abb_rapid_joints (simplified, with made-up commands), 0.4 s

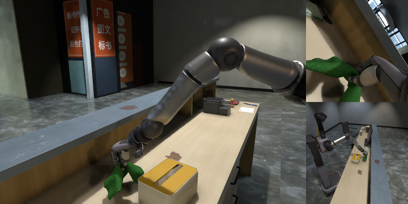R joints 116 1 -16 81 72 11 -43, 621 -318 95, 9 -12 -99, 81 -57 15, 3, tips 13 27 105, 18 43 106, 2 43 106, -11 39 102. Torso joints 762. Camera 656 336 481, -23 -94 -24, -97 24 -1
MoveAbsJ [115.5,1.0,-16.1,80.9,72.1,10.7,-43.5], v10, fine, tool0;
g_MoveTo 3.2;
Set_thumb [12.6,27.0,105.0];
Set_index [17.9,42.6,105.6];
Set_middle [2.5,43.2,105.9];
Set_ring [-10.9,39.3,102.2];
Set_torso [762.4];

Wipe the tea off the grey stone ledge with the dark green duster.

MoveAbsJ [136.9,-1.3,-17.0,97.4,59.3,6.6,-43.4], v300, fine, tool0;
g_MoveTo 0.0;
Set_thumb [16.5,60.7,88.3];
Set_index [14.9,21.1,94.5];
Set_middle [4.3,31.8,99.6];
Set_ring [-10.6,38.2,101.7];
